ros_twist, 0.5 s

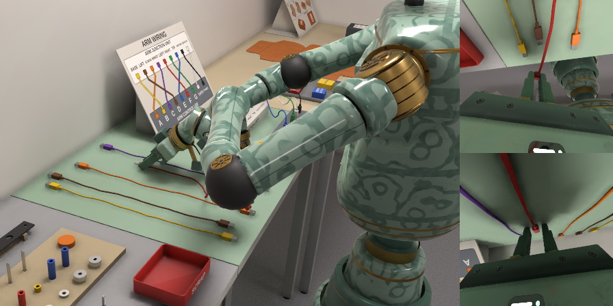R 662 25 16, 71 6 -70, -9 100 -1, 23. L 320 188 91, -32 13 -94, -41 -91 1, 11. Base. Camera 8 1181 729, 30 -84 -45, -92 -37 7

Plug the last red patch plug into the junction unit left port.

right_twist: {linear: {x: 0.000, y: -0.001, z: -0.002}, angular: {x: 0.01, y: -0.01, z: 0.00}}
right_gripper: {position: 0.000}
left_twist: {linear: {x: 0.000, y: 0.000, z: 0.000}, angular: {x: 0.00, y: 0.00, z: 0.00}}
left_gripper: {position: 0.000}
cmd_vel: {linear: {x: 0.000, y: 0.000}, angular: {z: 0.000}}
